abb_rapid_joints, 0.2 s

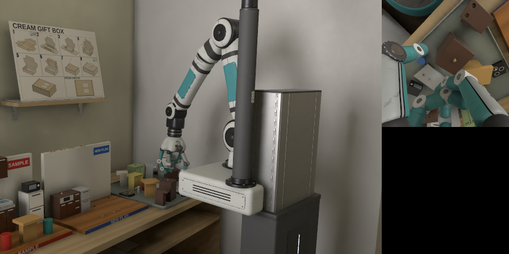R joints 7 8 134 3 36 -13, 438 -35 120, 4 2 -100, 100 7 5, 54, tips 0 -57 147, -13 4 121, 14 20 147, -14 20 147, 20 7 93. Torso joints 636. Base. Camera -687 1110 534, 66 -74 -14, -74 -67 3
MoveAbsJ [6.6,8.3,133.8,3.0,35.5,-13.2], vmax, fine, tool0;
g_MoveTo 54.3;
Set_thumb [0.0,-56.7,146.5];
Set_index [-13.3,4.2,121.4];
Set_middle [14.1,20.0,146.7];
Set_ring [-14.2,19.7,146.6];
Set_little [20.0,6.8,92.7];
Set_torso [636.3];
Set_base [0.0,0.0,0.0];

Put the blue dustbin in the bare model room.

MoveAbsJ [11.1,9.5,134.5,1.1,35.0,-15.9], vmax, fine, tool0;
g_MoveTo 54.8;
Set_thumb [0.0,-56.6,146.6];
Set_index [-15.5,4.8,118.8];
Set_middle [14.6,20.2,147.1];
Set_ring [-14.3,20.3,147.4];
Set_little [19.9,6.6,93.5];
Set_base [-0.2,0.0,0.0];
